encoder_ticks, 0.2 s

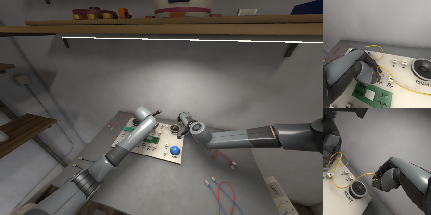R joints 79 66 -110 110 -15 -45 123, 642 -121 984, 49 10 -86, 85 16 50, 0, tips 17 39 124, 24 55 125, 6 44 121, -14 43 56. L joints 36 18 -35 87 19 -81 77, 653 55 919, -5 -38 -92, -88 -42 22, 0, tips 13 -38 123, 24 -52 125, 6 -45 62, -14 -43 56. Torso joints 701. Base. Head 0 36. Camera 137 0 1472, 81 0 -59, 0 -100 0
2946,2801,794,3295,1881,1534,3451,0,17,39,124,24,55,125,6,44,121,-14,43,56,2459,2253,1653,3042,2259,1125,2923,0,13,-38,123,24,-52,125,6,-45,62,-14,-43,56,701,0,0,2048,2049,2458

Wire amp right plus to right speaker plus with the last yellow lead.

2946,2800,795,3293,1882,1535,3451,0,24,63,114,22,34,114,6,40,117,-13,43,56,2459,2252,1654,3038,2261,1128,2922,0,19,-55,117,22,-35,117,6,-45,63,-13,-43,56,701,0,0,2048,2049,2458
